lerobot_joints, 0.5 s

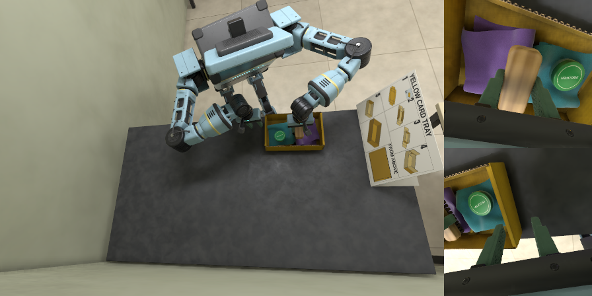R joints 118 32 -77 129 -92 88 120, 383 -52 925, 9 24 -97, -38 -89 -25, 40. L joints 134 35 -103 112 -83 80 58, 466 133 873, 0 0 -100, -30 -95 0, 39. Torso joints 343. Base. Camera 920 -166 2036, -40 -7 -91, 32 92 -21
{"right_j1.pos": 118.5, "right_j2.pos": 32.0, "right_j3.pos": -76.6, "right_j4.pos": 129.3, "right_j5.pos": -91.6, "right_j6.pos": 87.9, "right_j7.pos": 120.3, "right_grip.pos": 36, "left_j1.pos": 133.5, "left_j2.pos": 35.0, "left_j3.pos": -103.3, "left_j4.pos": 111.9, "left_j5.pos": -83.3, "left_j6.pos": 80.3, "left_j7.pos": 57.6, "left_grip.pos": 36, "t1.pos": 343.2, "forward.pos": 0.0, "left.pos": 0.0, "turn_left.pos": 0.0}

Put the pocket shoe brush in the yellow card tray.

{"right_j1.pos": 118.4, "right_j2.pos": 32.0, "right_j3.pos": -76.6, "right_j4.pos": 129.3, "right_j5.pos": -91.6, "right_j6.pos": 87.8, "right_j7.pos": 120.2, "right_grip.pos": 36, "left_j1.pos": 130.3, "left_j2.pos": 34.8, "left_j3.pos": -105.0, "left_j4.pos": 111.7, "left_j5.pos": -87.1, "left_j6.pos": 77.9, "left_j7.pos": 57.5, "left_grip.pos": 31, "t1.pos": 343.3, "forward.pos": -0.1, "left.pos": 0.0, "turn_left.pos": 0.0}
